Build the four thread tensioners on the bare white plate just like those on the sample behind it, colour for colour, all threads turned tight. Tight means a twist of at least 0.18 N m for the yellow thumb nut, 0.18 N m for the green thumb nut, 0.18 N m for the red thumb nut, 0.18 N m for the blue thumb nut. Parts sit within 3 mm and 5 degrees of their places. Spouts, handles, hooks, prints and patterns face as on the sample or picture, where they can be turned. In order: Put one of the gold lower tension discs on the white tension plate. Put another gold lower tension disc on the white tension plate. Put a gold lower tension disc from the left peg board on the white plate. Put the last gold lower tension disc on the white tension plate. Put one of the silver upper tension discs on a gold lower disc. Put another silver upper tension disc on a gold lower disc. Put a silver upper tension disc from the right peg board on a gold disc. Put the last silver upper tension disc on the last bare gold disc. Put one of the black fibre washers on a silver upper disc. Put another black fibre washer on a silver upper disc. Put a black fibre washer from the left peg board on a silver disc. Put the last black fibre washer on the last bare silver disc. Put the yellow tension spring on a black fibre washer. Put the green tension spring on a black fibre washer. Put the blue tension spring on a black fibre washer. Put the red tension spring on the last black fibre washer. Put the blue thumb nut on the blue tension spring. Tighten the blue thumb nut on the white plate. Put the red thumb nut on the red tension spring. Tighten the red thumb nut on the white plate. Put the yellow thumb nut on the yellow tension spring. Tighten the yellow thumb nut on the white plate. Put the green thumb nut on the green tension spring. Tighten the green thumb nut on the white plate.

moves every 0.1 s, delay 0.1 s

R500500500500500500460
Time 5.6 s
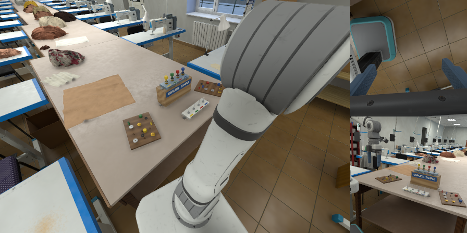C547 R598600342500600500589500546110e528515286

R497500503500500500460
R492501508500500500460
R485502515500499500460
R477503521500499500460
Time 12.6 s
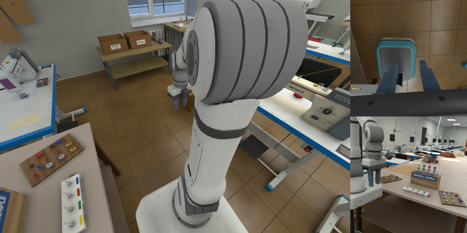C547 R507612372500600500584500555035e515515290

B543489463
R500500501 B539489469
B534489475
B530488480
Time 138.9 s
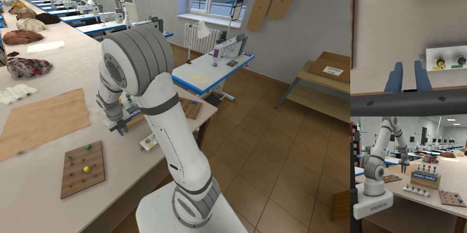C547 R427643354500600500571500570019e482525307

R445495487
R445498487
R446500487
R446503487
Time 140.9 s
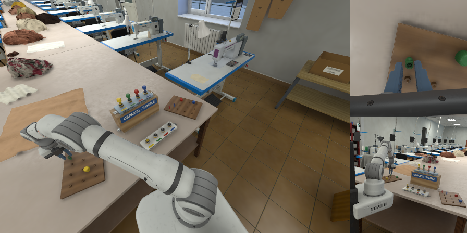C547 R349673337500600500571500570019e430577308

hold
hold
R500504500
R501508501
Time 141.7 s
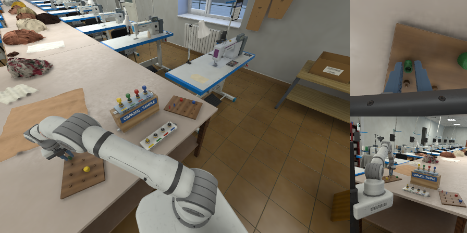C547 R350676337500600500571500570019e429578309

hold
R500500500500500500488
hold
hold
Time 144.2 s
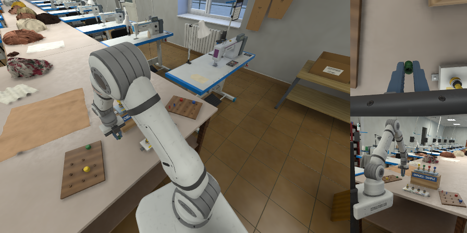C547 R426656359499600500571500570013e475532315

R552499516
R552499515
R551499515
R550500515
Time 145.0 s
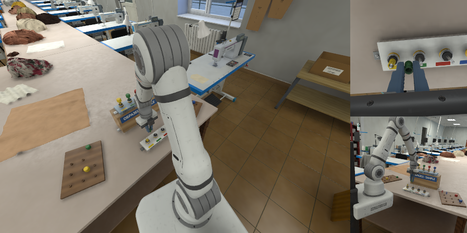C547 R466657371500600500571500570013e494526319

R513507504
R504506502
hold
R500501500
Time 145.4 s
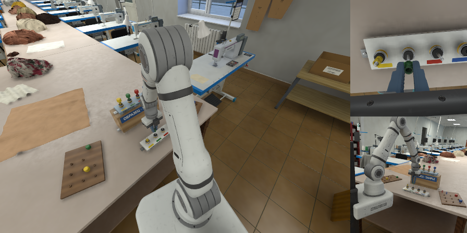C547 R470659372500600500571500570013e495527321

hold
hold
R499503500
R499506500
R500510500
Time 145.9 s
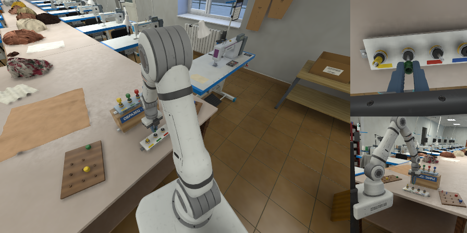C547 R470660372500600500571500570013e494527322

R500512500
R500513500
R500513499
R500510500
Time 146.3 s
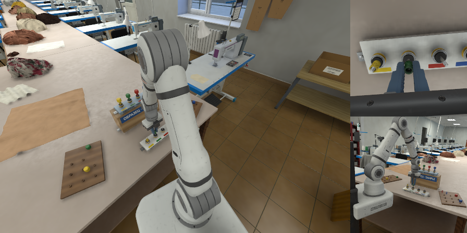C547 R470666372500600500571500570013e492530326

R500507500500500500510
R500503500500500500506
hold
hold
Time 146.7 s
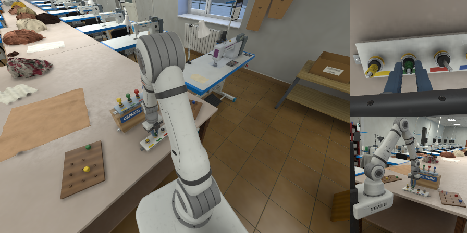C547 R470668372500600500571500570021e492531327

hold
hold
R500493500
R501485501
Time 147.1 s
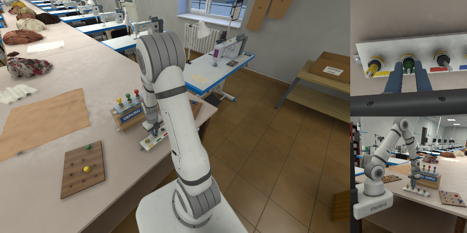C547 R470668372500600500571500570019e492531327

R503476506
R505470513
R509471524
R514475535
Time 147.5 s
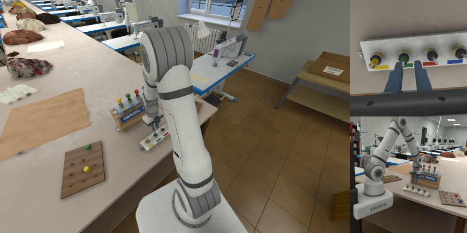C547 R471657376500600500571500570019e495527323

R516481542
R517486544
R518491545
R518494546
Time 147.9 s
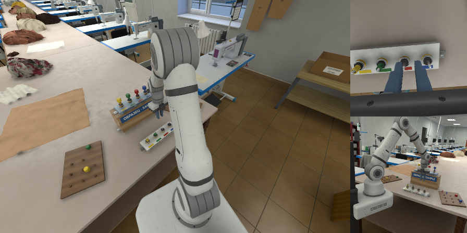C547 R479649396500600500571500570019e501530329

R518498546
R518501546
R518504546
R517506545
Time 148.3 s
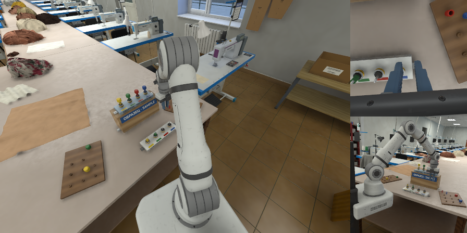C547 R486649414500600500571500570019e503536338

R517509545
R517512544
R517516543
R516520541
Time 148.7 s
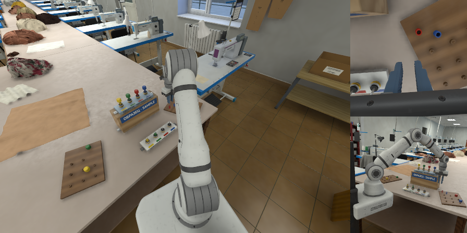C547 R495655436500600499571500570019e506551355

R513526536
R511530529
R507530519
R504526510
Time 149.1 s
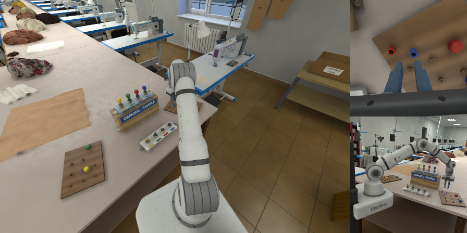C547 R500667448500600499571500570019e508567365

R502519504
R501512501
R500505500
hold
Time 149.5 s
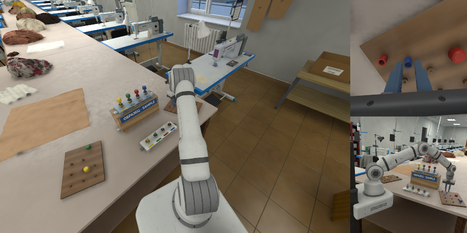C547 R501673449500600500571500570019e508571367

hold
R500504500
R500509499
R500509500
R499506500
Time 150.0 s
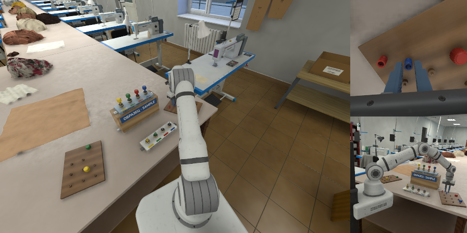C547 R500675449500600500571500570019e508572368

R500504500
hold
hold
R500500499500500500488
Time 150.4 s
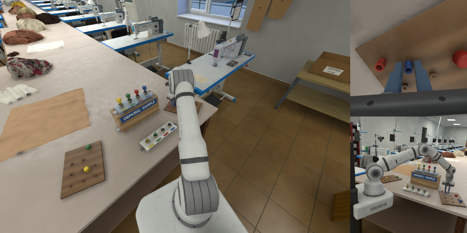C547 R500677449500600500571500570019e508573368

hold
hold
hold
hold
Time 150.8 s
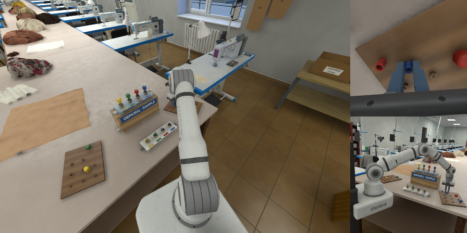C547 R500677449500600500571500570013e508573368

hold
R500493500
R500485499
R499475493
R498470485
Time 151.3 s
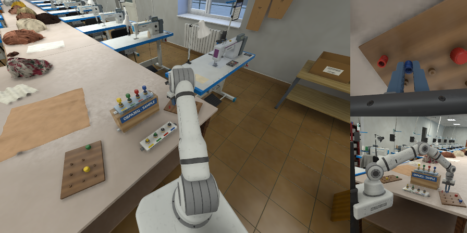C547 R500671448500600500571500570013e508568366

R496470474
R495475464
R494481458
R494485455
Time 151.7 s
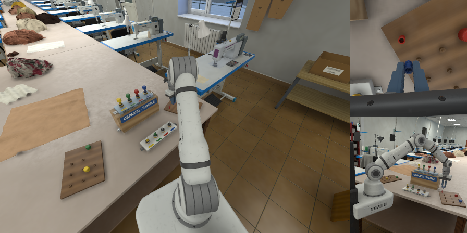C547 R498660434500600501571499570013e507552356

R494489454
R494491454
R493494454
R493496454
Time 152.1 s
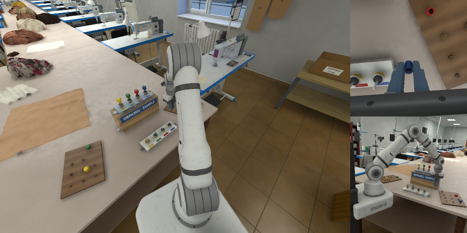C547 R495656414500600501571499570013e506539343

R494499456
R495501459
R496505467
R497507477
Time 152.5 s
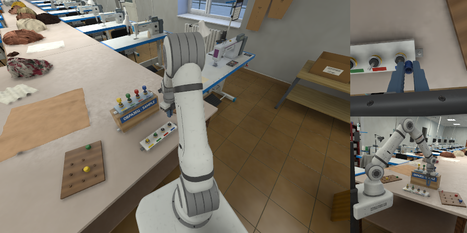C547 R492657397500600501571499570013e505531333

R498508488
R499507496
R500504500
hold
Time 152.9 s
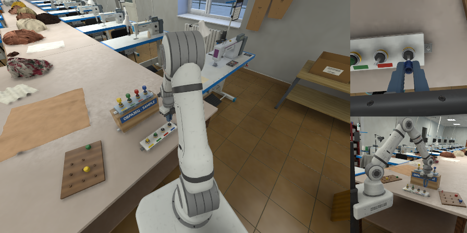C547 R492660393500600500571500570013e505531333

hold
R500503500
R500506500
R500509500
R500512500
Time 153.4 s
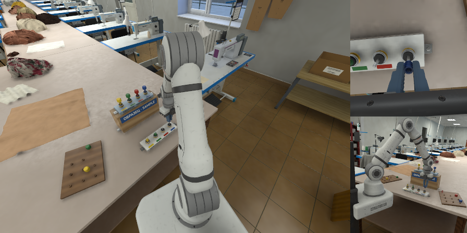C547 R492662394500600500571500570013e504533334

R500514500
R500513500
R500510499
R500507500500500500510
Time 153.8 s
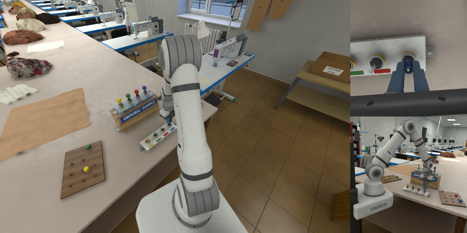C547 R492667393500600500571500570013e504535338

R500503500500500500506
hold
hold
hold
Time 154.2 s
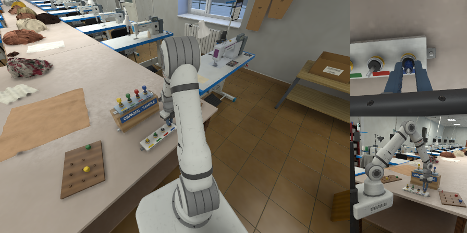C547 R492668394500600500571500570019e504536338

hold
R500493500
R500485501
R500476507
R500471515
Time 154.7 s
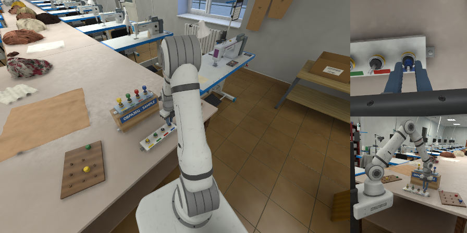C547 R492665394500600500571500570019e504534337

R499474527
R499480536
R498489542
R498495544
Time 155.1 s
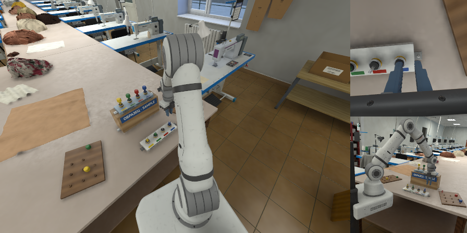C547 R492655404500600500571500570019e505534337

R499500545
R499504545
R498510543
R498516541
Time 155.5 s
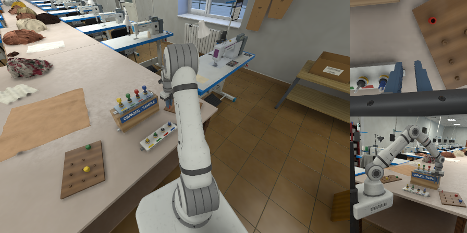C547 R491655426500600500571500570019e504547351

R499523537
R499528532
R499528521
R500526511
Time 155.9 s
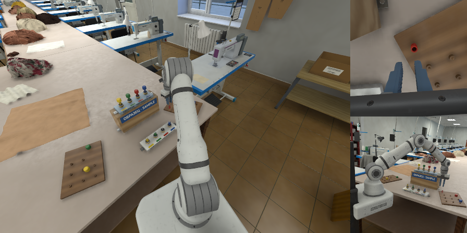C547 R491665441500600499571500570019e503562362

R500519504
R500512502
R500506500
hold
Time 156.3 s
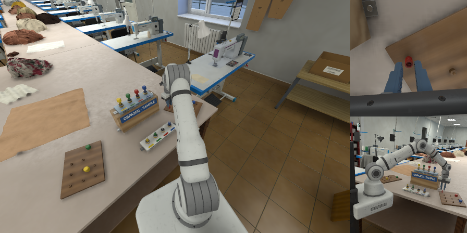C547 R491673443500600500571500570019e503566364

hold
hold
R500504500
R500508501
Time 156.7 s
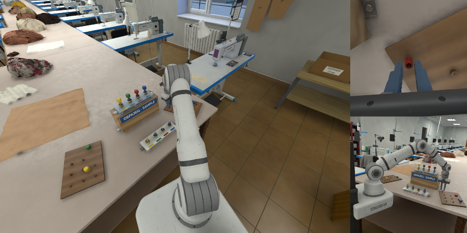C547 R491674443500600500571500570019e503566365

R500509501
R500506500
R500504499
hold
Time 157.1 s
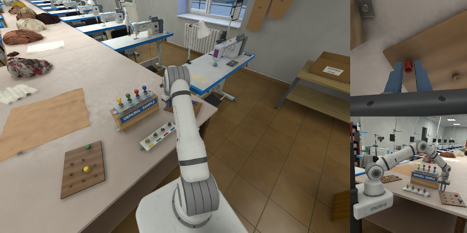C547 R491676443500600500571500570019e503568366

R500501500
R501500500500500500488
hold
hold
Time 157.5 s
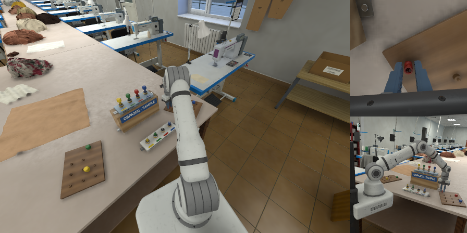C547 R491677443500600500571500570013e503568366

hold
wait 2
R499493499
R499485497
R499477490
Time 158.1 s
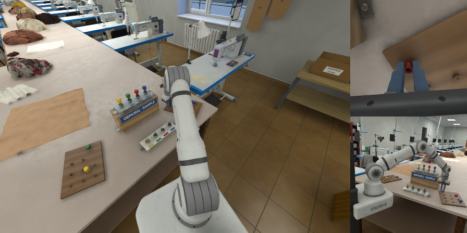C547 R491676443500600500571500570013e503568365

R498472481
R495472469
R493475459
R493480454
